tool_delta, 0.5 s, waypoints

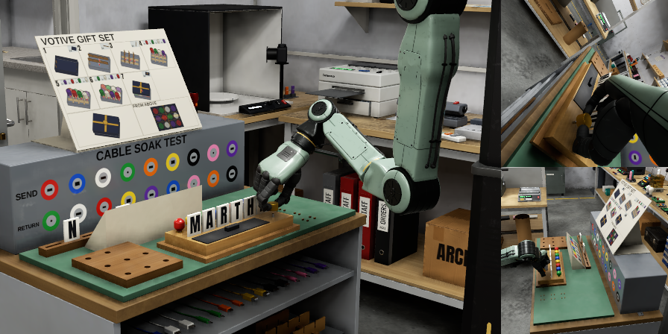R 52 554 1865, -29 94 19, -66 -5 -75, 9, tips 22 36 129, 25 74 131, 8 54 76, -14 51 67. Base. Camera 627, 0 24 97, 100 -1 0

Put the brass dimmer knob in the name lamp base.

R502500505500500500491t502513495i502486493m500499501r500499501 B500500500
